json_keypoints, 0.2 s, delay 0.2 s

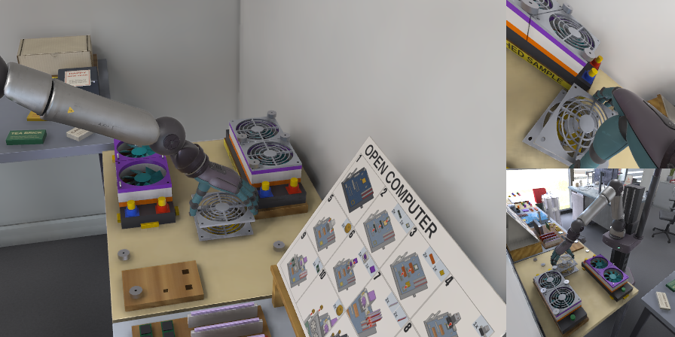R 641 -14 56, 1 0 -100, 98 -19 1, 96, tips 15 -20 119, 21 113 120, 4 113 122, -13 112 119, -28 105 102. Base. Camera 245 -1001 848, 36 76 -54, 91 -41 2
{"arm": {"points": [640.3, -13.3, 175.6, 584.5, -2.7, 55.0, 698.4, -24.4, 56.2], "thumb": [14.9, -19.7, 118.9], "index": [21.2, 112.8, 120.1], "middle": [4.1, 112.7, 122.1], "ring": [-12.8, 112.1, 118.9], "little": [-27.9, 104.7, 101.6]}, "base": [0.0, 0.0, 0.000]}

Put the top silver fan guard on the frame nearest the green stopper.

{"arm": {"points": [616.8, 51.6, 235.1, 560.9, 62.2, 114.5, 674.9, 40.5, 115.6], "thumb": [13.9, -17.3, 119.7], "index": [21.1, 111.1, 121.1], "middle": [4.1, 112.0, 121.9], "ring": [-12.7, 110.0, 120.2], "little": [-27.9, 105.2, 101.3]}, "base": [0.2, 0.1, 0.000]}
